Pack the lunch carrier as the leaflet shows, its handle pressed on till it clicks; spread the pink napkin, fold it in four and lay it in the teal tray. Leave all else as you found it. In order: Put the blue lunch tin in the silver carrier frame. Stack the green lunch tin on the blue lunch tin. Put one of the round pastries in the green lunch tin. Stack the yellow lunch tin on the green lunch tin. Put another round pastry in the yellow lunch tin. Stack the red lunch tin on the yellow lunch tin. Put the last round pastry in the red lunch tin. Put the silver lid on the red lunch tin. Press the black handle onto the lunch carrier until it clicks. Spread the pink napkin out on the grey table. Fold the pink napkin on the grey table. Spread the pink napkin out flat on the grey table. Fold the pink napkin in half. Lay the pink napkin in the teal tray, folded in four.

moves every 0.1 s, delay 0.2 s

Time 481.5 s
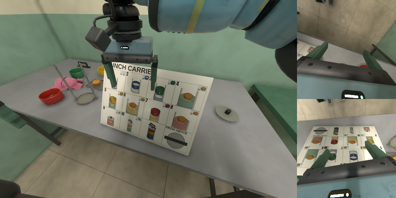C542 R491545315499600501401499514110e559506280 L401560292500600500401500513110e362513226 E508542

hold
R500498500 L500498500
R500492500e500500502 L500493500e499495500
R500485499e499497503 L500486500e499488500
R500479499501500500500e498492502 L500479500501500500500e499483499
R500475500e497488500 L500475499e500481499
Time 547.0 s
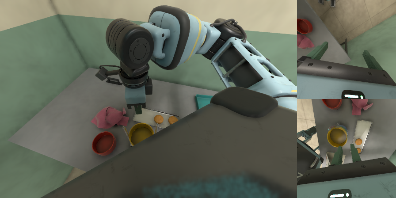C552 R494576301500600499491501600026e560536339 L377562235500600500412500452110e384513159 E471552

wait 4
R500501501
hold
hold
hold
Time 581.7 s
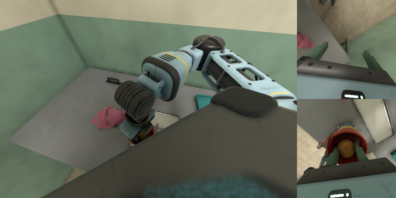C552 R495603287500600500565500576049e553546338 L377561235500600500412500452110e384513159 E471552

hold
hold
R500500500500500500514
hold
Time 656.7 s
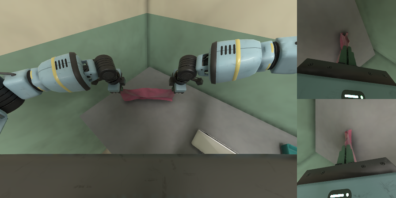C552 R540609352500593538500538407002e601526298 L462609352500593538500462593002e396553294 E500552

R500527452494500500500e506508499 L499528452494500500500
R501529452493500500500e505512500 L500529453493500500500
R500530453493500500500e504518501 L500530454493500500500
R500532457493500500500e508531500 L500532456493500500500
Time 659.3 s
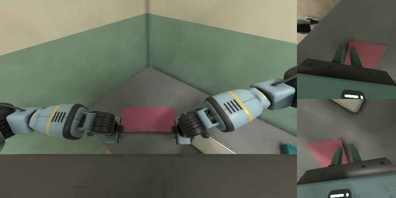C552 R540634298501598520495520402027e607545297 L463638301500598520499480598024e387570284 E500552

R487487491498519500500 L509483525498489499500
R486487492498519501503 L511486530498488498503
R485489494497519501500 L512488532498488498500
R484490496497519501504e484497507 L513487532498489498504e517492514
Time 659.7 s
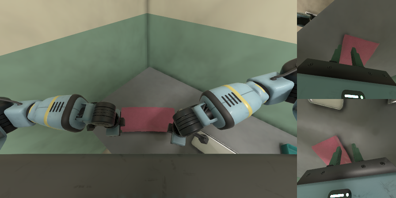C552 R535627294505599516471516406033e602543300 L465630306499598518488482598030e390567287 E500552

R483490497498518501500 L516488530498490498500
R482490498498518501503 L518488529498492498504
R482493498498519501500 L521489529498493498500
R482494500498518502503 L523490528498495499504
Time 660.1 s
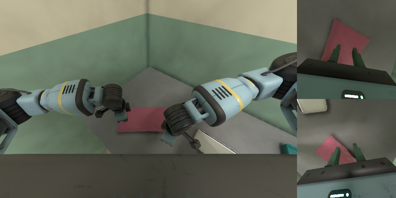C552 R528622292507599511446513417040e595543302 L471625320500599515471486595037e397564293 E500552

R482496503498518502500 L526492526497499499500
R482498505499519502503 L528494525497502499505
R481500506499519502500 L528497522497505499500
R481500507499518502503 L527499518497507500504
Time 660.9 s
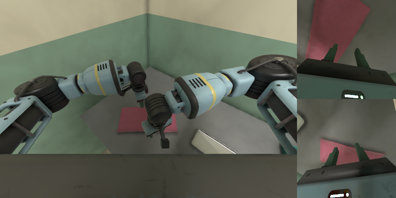C552 R512619295505600502409505458052e583546306 L492620339502600505474496596054e422563303 E500552

R484500515500519503500 L513500503498512501500
R486501514500517502500 L511500503499510501503
R490500510500512501500 L507500503499507501500
R493500506500508501500 L504500501
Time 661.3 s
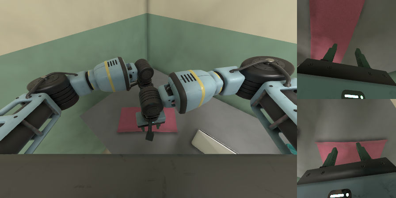C552 R505619300502600500401502485059e579548306 L499619342501600501492499600057e430561305 E500552

R496500503500504501500 L503500500500502500500
R498500502500502501500
L501500501500501500500
hold
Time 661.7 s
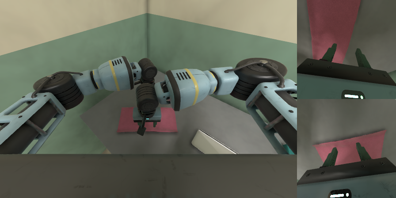C552 R502619303500600500400500499059e577549307 L501619342500600500499500600060e434561306 E500552

L500500500
hold
R500502501500500500489 L500502500500500500488
R501510503502501500500 L501510502499500500500
R502521505504501500483 L503521504498501500487
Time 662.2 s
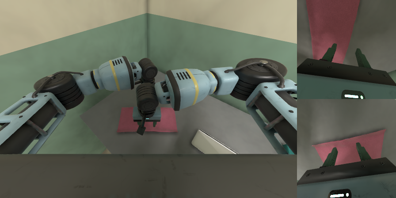C552 R502619304500600500400500499059e577549307 L502619342500600500500500600060e434561306 E500552

R503535509506502499500e496514499 L505535506498502500500
R503544511507503499500e495519498 L506544507498502500500
R502541509506502500500e496520498 L505542506498501500500
R502535505504501500500e497519498 L503535504499501500500
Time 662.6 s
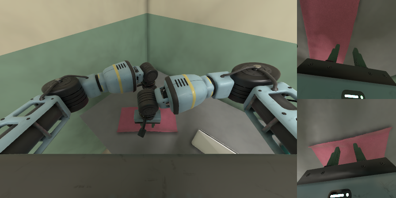C552 R502628306500600505400500501042e577554307 L503628344500600497501503600042e438565305 E500552

R501523502e498513498 L501523501
R500512500e499507499 L500512500
Re500502499 L500505500
R500502499 L500503500
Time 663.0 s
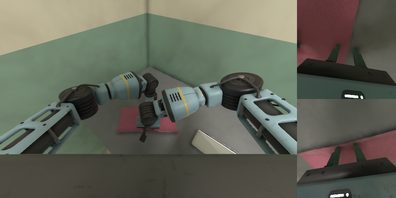C552 R503643309501599511400501503042e575561305 L504643345500600495503505600042e444572303 E500552

hold
hold
hold
R500502500 L500502498
R500503500500500500490 L500502496499500500489
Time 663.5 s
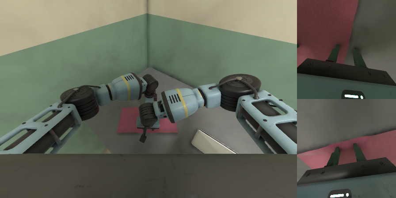C552 R503644309501599512400500503042e575562306 L504644346500600496503504600042e445573303 E500552

R500503500500500500490 L500502493
R501503500500500500490 L500502492499500499478
R501503500500500500490 L499502493
R501503500500500500490 L499502494500500500490
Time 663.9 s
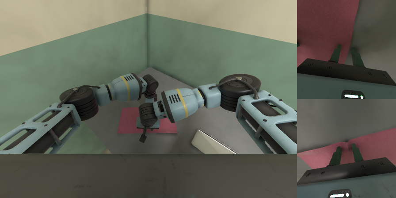C552 R503644309501599512400500503033e574562306 L504644345500600496503504600030e444573303 E500552

R500503500500500500490 L500502493
R500503500500500500490 L499503494500500500495
R500503500500500500493 L499503496499500500495
R501503500500500500494
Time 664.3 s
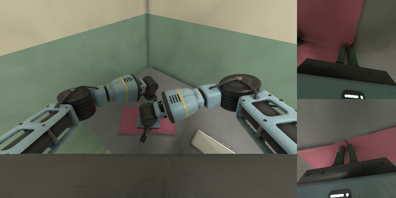C552 R503644309501599512400500503013e575562306 L504644342500600496503504600010e441573303 E500552

hold
hold
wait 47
R501495500 L499495500
R501486500 L499486500
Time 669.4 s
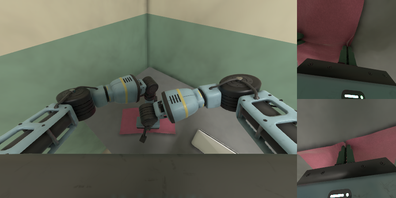C552 R503644309500599512400500503004e575562306 L504644341500600495503505600003e441573303 E500552

R500470501 L500470501501499500500
R500459500e505474503 L500458500e491477507
R500452500e505469503 L500451500e492473508
R501449500e505469502 L499449500500500500500e493473506
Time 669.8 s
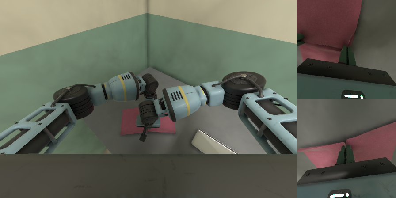C552 R503637309500599512400500503004e576559306 L504638341500600496503504600002e439571303 E500552

R500447501e505469500 L500448500
R501450501499499499500e504471499 L500450501
R503457505499497499500e505475498 L499456504500497500500
R506464510500494498500 L498464509501493499500
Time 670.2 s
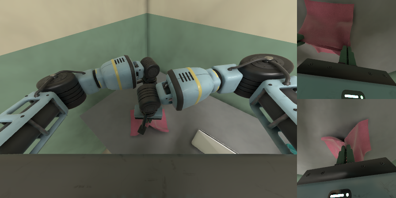C552 R503615309500599512400500503004e578545307 L504616341500600497503503600002e436559306 E500552

R510474517500489497500 L498474517501489498500
R513482523500486497500 L497482521500486497500
R515487526500484497500 L497487523500484497500
R515488528501483496500 L497488524501483497500
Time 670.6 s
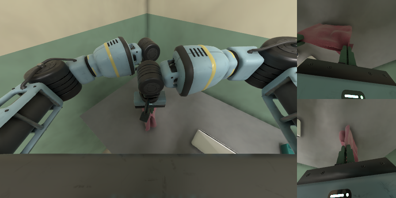C552 R506599313502599512400503493004e581536306 L503600345502600498493502600002e436551307 E500552

R515489528501483496500 L498489524502483497500
R515489528502483496500 L497489523502483496500
R514491528502483496500 L497490521502483496500
R514492527502483496500 L497492518503482497500
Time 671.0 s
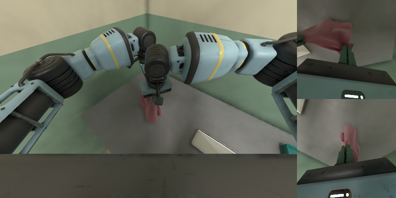C552 R512594324504599513405508470004e586534305 L502594355507600500469502595002e438548307 E500552

R513495525502482497500e506495498 L497495515503482497500
R512497523502482497500 L496497513503483497500
R512498523503483497500 L496498512503483497500e495497500
R511497523503483497500 L497497511503483497500
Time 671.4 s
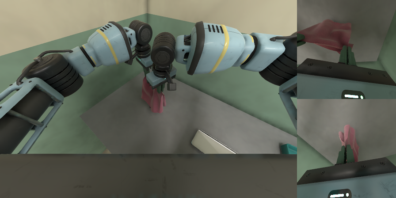C552 R518590336505598517416514447004e589532303 L501590363512599506446501584002e438547307 E500552

R511499523503483497500 L497498510503483497500
R510500524503483497500 L498500509503483497500
R510498524504483498500 L498498509504483498500
R509498524504482498500 L498498508504483498500
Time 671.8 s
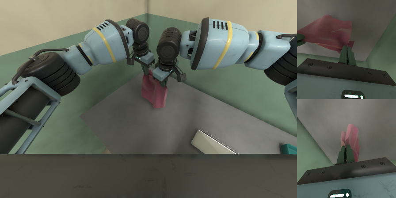C552 R523589346505597522433520428004e591532303 L499589367513598514426501567002e437546307 E500552

R509499525504482498500 L499498508504483498500
R508499525503483498500 L500499508504483498500
R507498525504483498500 L501499508504483498500
R507498525504483499500 L501499507504483499500
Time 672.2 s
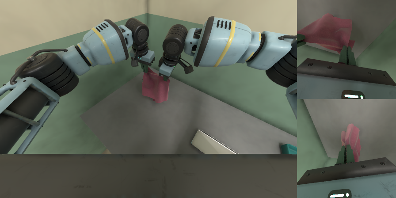C552 R527588356502596528455526415004e593533302 L499588371512597523411500547002e436546307 E500552

R507499526504483499500e501502500 L501498507504483499500
R506499526504483499500e500501500 L502498507503484499500
R505498526504483500500 L503499507503484499500e510495500
R504498526504483500500 L503499507504483500500
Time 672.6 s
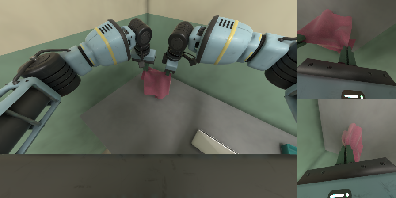C552 R530588367496594532478531407004e594534302 L499588374507595531403500522002e437546307 E500552

R504498525504483500500 L504498507504483500500
R503500521504485500500 L503499506504485500500
R502499516503489500500 L502499504503490500500
R500499509502494500500 L501499502501494500500
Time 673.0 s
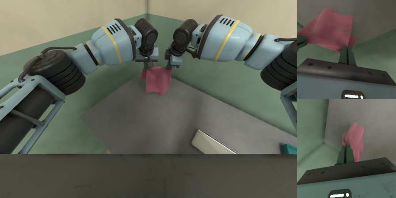C552 R532587378488593535502536407004e592536303 L500587377499593536400500497002e443545307 E500552

R499499505501497500500 L501499501501497500500
R500500503501498500500 L501500501501498500500
hold
hold
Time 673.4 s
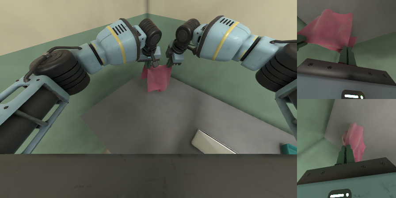C552 R533587383484592537512539409004e591538304 L501587379495592539401500486002e446544307 E500552

hold
hold
hold
hold
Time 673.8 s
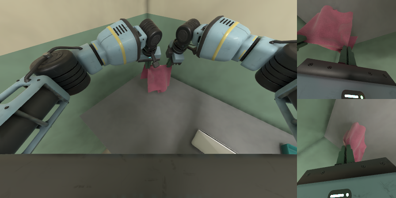C552 R533587384483591537513539409004e591538304 L501587379494592539401500485002e446544307 E500552

hold
hold
hold
hold
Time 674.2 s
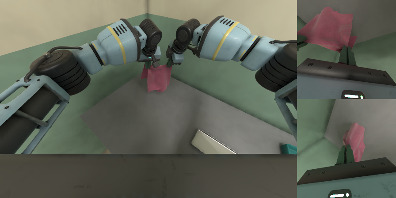C552 R533587383483591537513539409004e591538304 L501587379495592539401500485002e446544307 E500552

hold
hold
hold
hold
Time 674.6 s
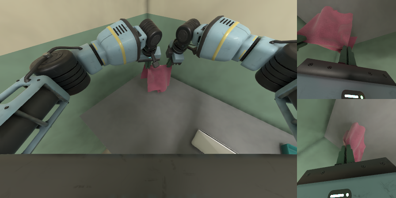C552 R533587383483591537513539409004e591538304 L501587379495592539401500485002e446544307 E500552

hold
hold
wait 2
R499501492499500500500 L499500493499500500500
R499502483499501500500 L498501484499501500500
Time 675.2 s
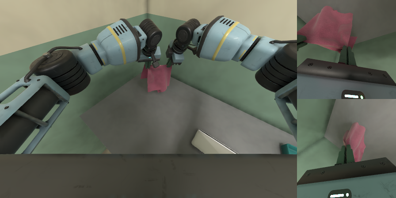C552 R533587383483591537513539409004e591538304 L501587379495592539401500485002e446544307 E500552

R497502469499501500500 L497503471499502500500
R496503458498502501500e524494490 L496504460498503500500e470502500
R495504450498503501500e524493489 L495504453497503500500
R495504448497503500500e522495489 L494504451497503500500
